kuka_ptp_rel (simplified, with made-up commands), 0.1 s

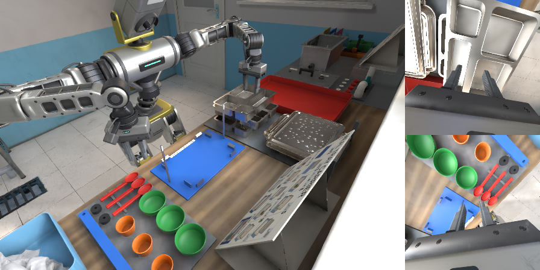R joints 116 68 -109 127 -79 89 -83, 342 -260 1011, 0 0 -100, -65 -76 0, 30. L joints 127 81 -123 123 -84 90 -49, 338 345 989, 0 0 -100, -100 -2 0, 48. Torso joints 415. Base. Camera 842 -453 1448, -58 54 -61, 72 69 -7

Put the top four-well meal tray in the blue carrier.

R: PTP_REL {A1 0.07, A2 1.46, A3 -1.68, A4 0.40, A5 -1.40, A6 -0.88, A7 2.72}
L: PTP_REL {A1 0.17, A2 0.03, A3 0.12, A4 0.00, A5 0.15, A6 0.22, A7 -0.01}
SET_torso({t1 -1.3})
